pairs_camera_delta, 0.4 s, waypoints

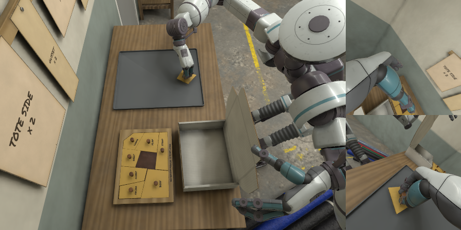R 73 -232 1210, 1 50 87, 27 83 -48, 4, tips 21 46 154, 34 72 155, 9 69 155. L 190 154 542, -82 -22 52, 43 -85 30, 119, tips 21 14 152, 30 -130 154, 6 -130 154. Base. Camera 1834, -1 -49 -87

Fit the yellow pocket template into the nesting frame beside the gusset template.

R: position x=-1 y=-26 z=-46 grip=-4 thumb thumb_x=+0 thumb_y=+6 thumb_z=-1 index index_x=-1 index_y=-4 index_z=-1 middle middle_x=+0 middle_y=-2 middle_z=-1 | L: position x=+0 y=+0 z=+0 thumb thumb_x=+0 thumb_y=+0 thumb_z=+0 | base forward=+0 left=+0 turn_left=+0.0
